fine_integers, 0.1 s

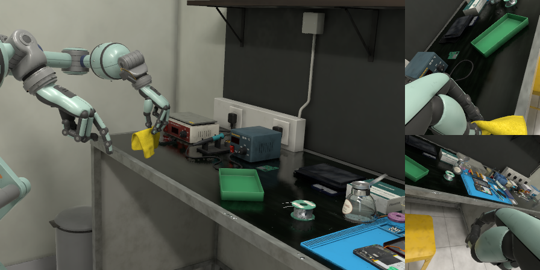R 488 -187 192, 1 0 -100, 100 9 1, 0, tips 33 78 94, 29 109 121, 5 40 64, -10 38 59. L 471 385 109, -15 -3 -99, -98 -10 15, 0, tips 13 -38 126, 24 -51 126, 7 -53 126, -10 -43 56. Camera 911 -1066 460, -18 95 -23, 98 20 4
48824,-18699,19222,21079,23175,105,0,3289,7800,9446,2872,10948,12137,539,4008,6390,-1004,3754,5865,47149,38482,10896,22362,-20208,-1371,0,1311,-3772,12557,2378,-5136,12595,690,-5315,12596,-987,-4294,5553

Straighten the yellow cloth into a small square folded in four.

48841,-18685,19233,21081,23178,104,0,3289,7794,9443,2888,10917,12165,531,3986,6437,-1000,3766,5879,45986,37299,10733,23435,-18075,-1592,0,1639,-5848,11810,2142,-4235,12264,581,-4469,12151,-984,-4220,5627
